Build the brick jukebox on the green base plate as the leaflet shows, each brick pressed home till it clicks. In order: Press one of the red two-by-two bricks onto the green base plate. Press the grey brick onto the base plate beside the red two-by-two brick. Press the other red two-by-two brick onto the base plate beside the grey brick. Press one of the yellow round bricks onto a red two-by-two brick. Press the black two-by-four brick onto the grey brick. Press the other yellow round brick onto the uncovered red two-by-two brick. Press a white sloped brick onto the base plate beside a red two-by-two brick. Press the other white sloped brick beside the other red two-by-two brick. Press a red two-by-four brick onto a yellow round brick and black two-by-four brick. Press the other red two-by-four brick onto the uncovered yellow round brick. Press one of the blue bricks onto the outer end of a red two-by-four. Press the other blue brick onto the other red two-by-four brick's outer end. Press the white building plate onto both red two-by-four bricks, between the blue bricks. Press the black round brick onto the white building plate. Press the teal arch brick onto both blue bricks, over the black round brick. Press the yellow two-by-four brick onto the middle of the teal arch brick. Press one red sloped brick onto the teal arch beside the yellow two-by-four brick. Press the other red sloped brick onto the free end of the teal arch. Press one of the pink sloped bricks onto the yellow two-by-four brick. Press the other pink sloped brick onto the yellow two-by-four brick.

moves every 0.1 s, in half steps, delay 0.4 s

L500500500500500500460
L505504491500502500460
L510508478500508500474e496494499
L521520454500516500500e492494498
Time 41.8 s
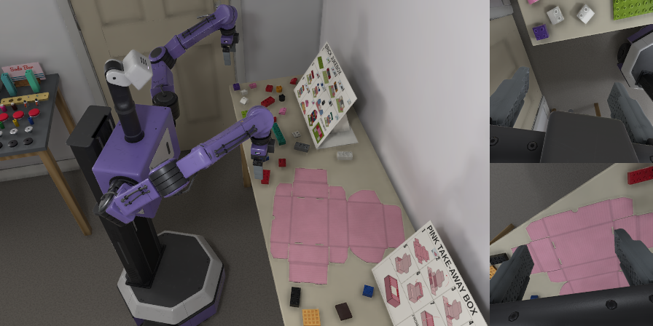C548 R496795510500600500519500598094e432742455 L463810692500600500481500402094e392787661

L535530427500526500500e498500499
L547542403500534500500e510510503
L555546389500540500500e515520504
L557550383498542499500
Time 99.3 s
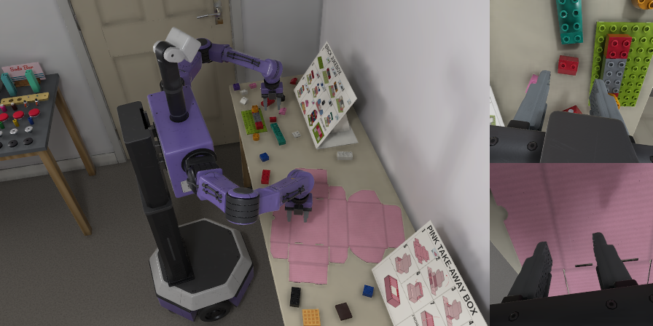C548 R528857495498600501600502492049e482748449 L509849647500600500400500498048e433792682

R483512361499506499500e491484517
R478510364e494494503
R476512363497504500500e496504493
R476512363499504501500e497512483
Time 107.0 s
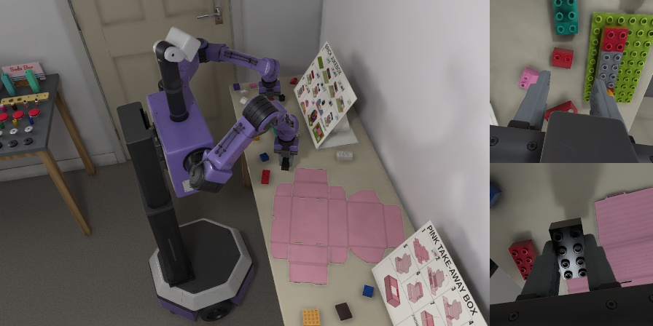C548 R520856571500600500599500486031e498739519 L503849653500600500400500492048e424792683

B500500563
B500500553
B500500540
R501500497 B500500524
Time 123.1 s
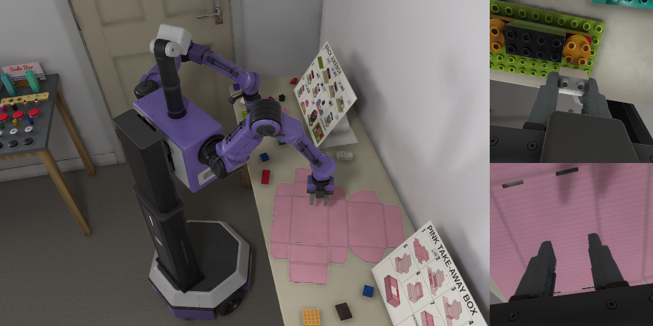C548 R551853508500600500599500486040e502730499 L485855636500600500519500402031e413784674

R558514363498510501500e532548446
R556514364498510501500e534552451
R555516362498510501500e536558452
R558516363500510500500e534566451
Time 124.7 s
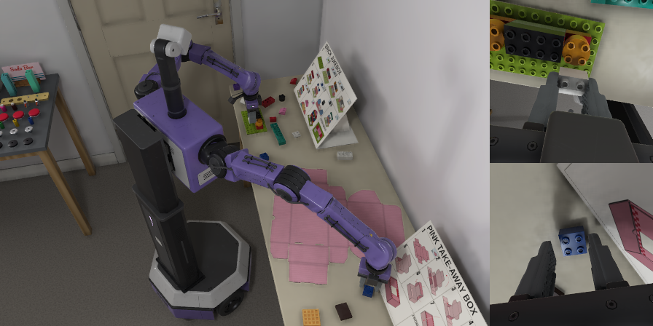C548 R584862431499600500595501468040e519770470 L485855636500600500519500402031e413784674

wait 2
L500508500
L499516498
L499526498500498500500
L500532500
L498538501e503526501
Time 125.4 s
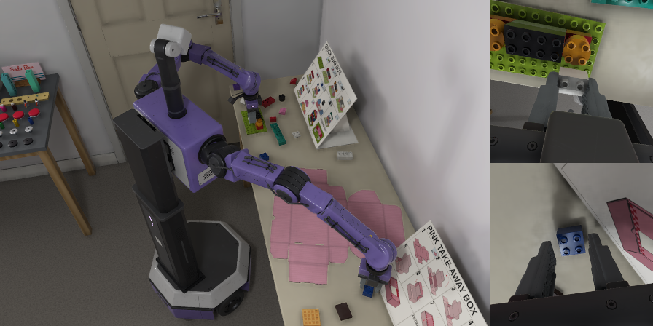C548 R584862431500600500595500468040e519770470 L485856636500600500519500402031e413784674

L498542501
L500536500
L503528501
L502516499
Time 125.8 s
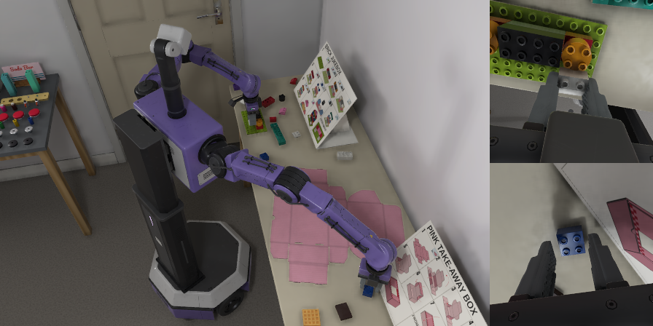C548 R584862431500600500595500468040e519770470 L485860636500600500520500402031e414786674

L500512500
L500508500
L500508500
L500512500
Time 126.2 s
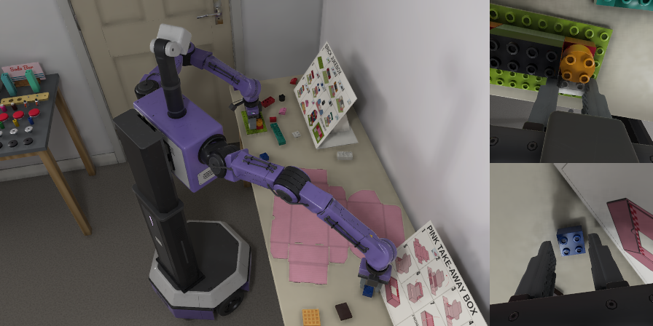C548 R584862431500600500595500468040e519770470 L486866636500600500520500402031e414789674

L500516500
L500520500
L500520500
L500520500
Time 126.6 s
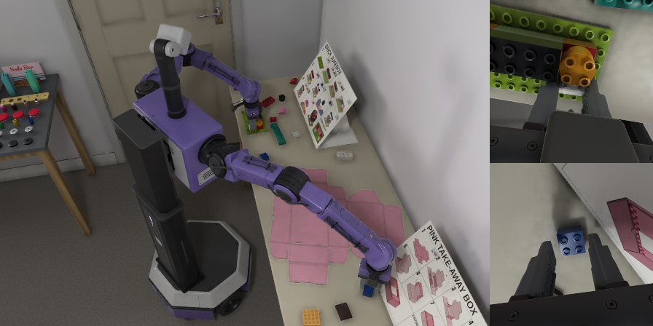C548 R584862431500600500595500468040e519770470 L486866636500600500520500402031e414789674

hold
hold
L500510500
L500502500
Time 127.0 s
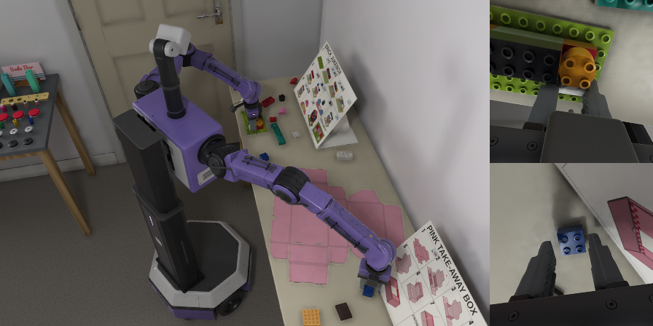C548 R583862431500600500595500468040e519770470 L486867636500600500520500402031e415790674

hold
L500500500500500500517
hold
hold
hold
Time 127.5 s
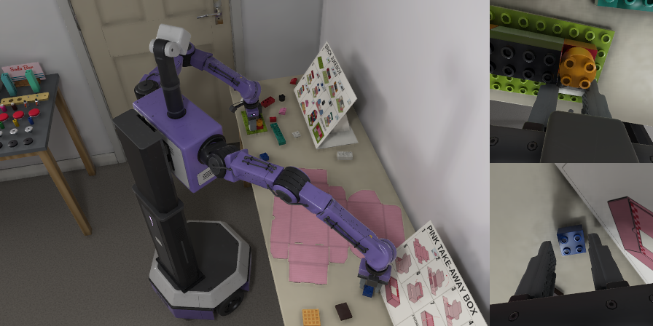C548 R584862431500600500595500468040e519770470 L486867636500600500520500402031e414789674

L500496500
L500484500e496498502
L496466502e489490505
L482440514500492500500
L462424529500482500500
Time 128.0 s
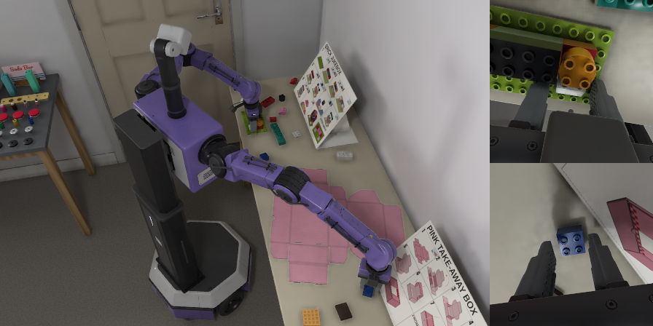C548 R584862431500600500595500468040e519770470 L486867636500600500520500402048e414789674

L434442554500468500500e417464524
L414472575498456501500e394484527
L417504597498448501500e393504523
L436520616499444503500e403508517
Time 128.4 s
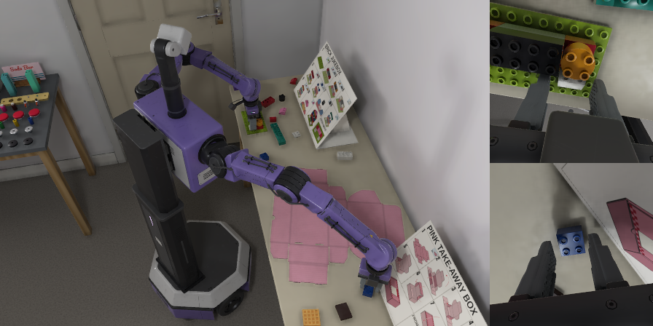C548 R584862431499600500595501468040e519770470 L484861637500600500522500402048e411785675

L470526630501446502500e438512508
L499526637501450502500e469516504
L521524634500456500500
L531522628500460500500
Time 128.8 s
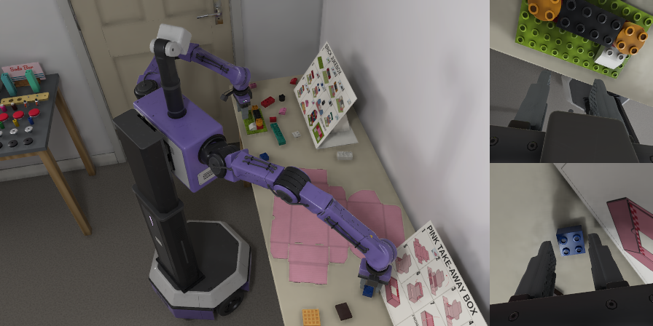C548 R584862431500600500595500468040e519770470 L472856649501600500545500410048e394784679

L530518602502468499500
L523512577502476499500
L513506542
hold
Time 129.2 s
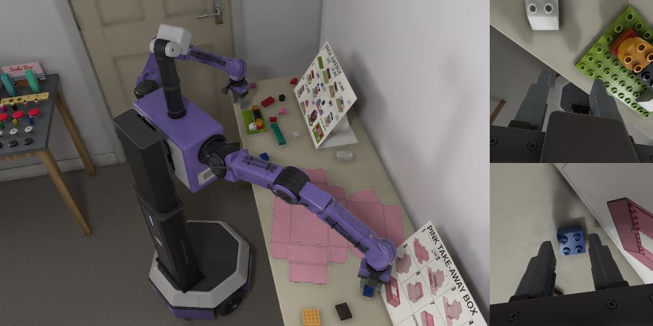C548 R584862431500600500595500468040e519770470 L472860671500600499568500426048e391786680

hold
L501500502
hold
hold
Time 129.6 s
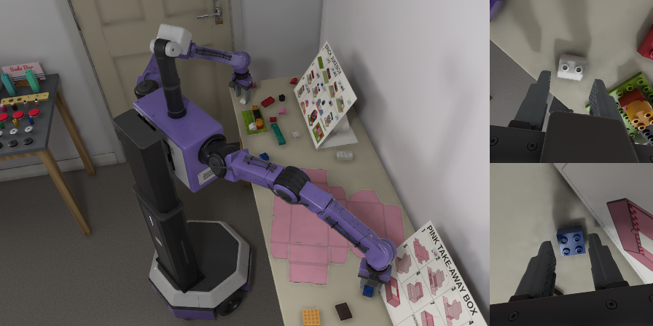C548 R584862431500600500595500468040e519770470 L475862683500600500577500436048e394787680

hold
L500512500
L502524499
L500534500e504518500
L500536500e504518500
L500528500e504518500
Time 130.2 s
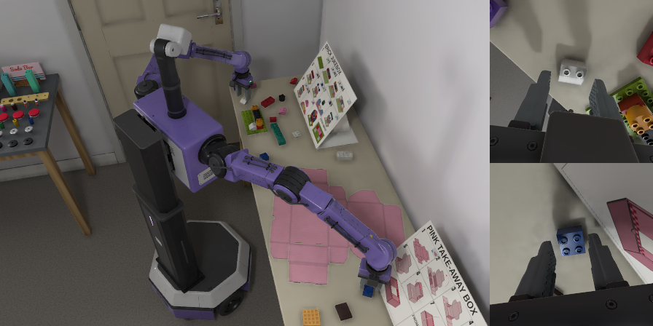C548 R584862431500600500595500468040e519770470 L475862684500600500577500436048e394787680

L500518500500500500460
L500508500500500500460
L500502500500500500469
hold
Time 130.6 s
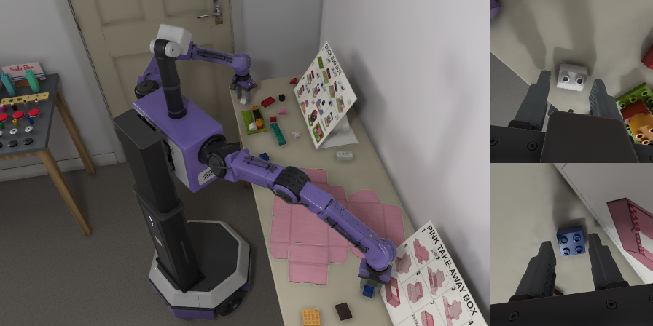C548 R584862431500600500595500468040e519770470 L476867684500600500577500436048e395789680

L500500500
L499490498500502500500
L500474494500506500500
L506452472500524500500
L512436445500544500500
L517434421500562500500e512478497
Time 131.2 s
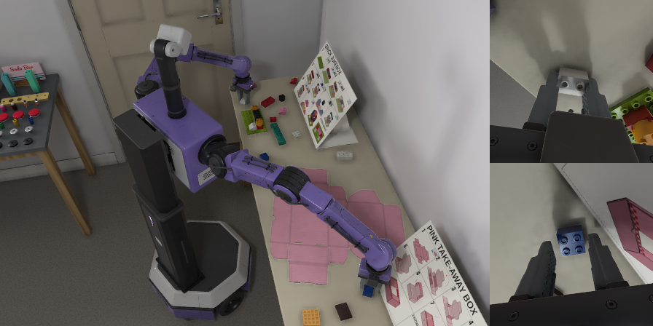C548 R584862431500600500595500468040e519770470 L476869684500600500577500436031e395790680

L521440409501572502500e520484496
L519452405501576502500
L520466412500572500500
L513488432498554501500
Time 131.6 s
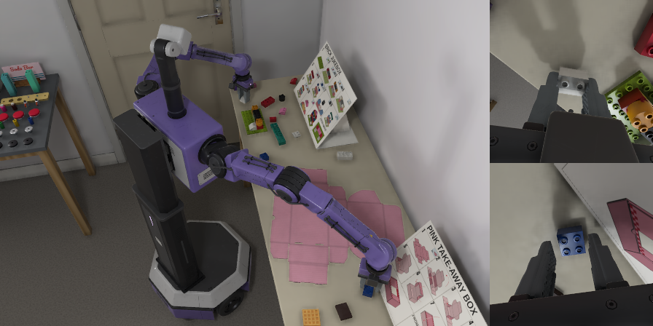C548 R584862431500600500595500468040e519770470 L477861678500600500566500425031e395786679

L508508458498534501500
L504514479
hold
L499504498499502498500
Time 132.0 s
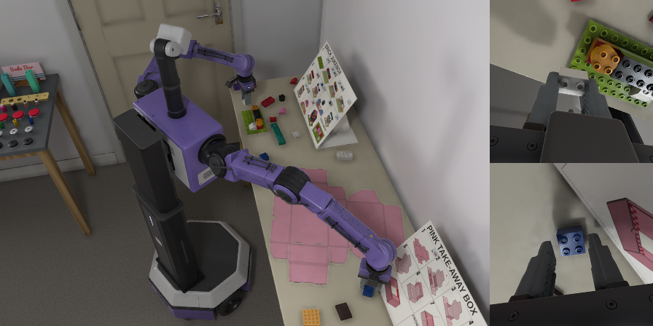C548 R584862431500600500595500468040e519770470 L480854663500600501530501405031e399784679

hold
hold
hold
hold
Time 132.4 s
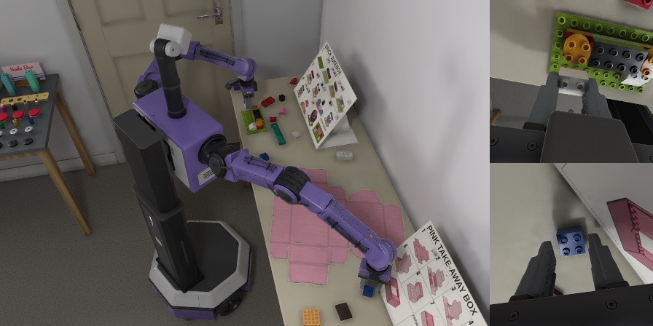C548 R584862431500600500595500468040e519770470 L481855659499600500520500402031e401785678

L501508502
L501518502
L501528502
L500534500e504522500
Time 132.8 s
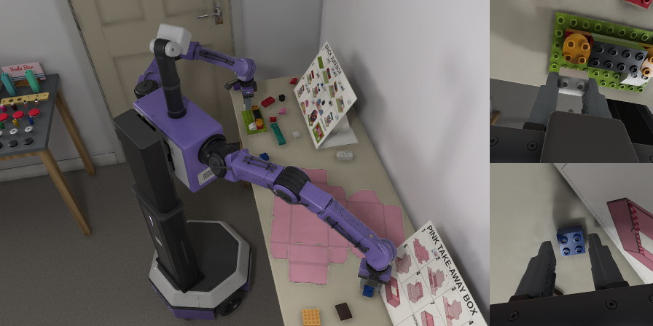C548 R584862431500600500595500468040e519770470 L481855659500600500520500402031e400785678

L500538500
L500540500
L503536501
L503526501
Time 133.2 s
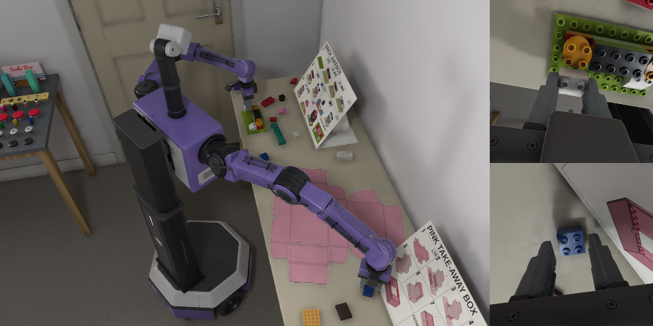C548 R584862431500600500595500468040e519770470 L481859660500600500520500402031e401787678

L502518499
L500512500
L500508500
L500508500
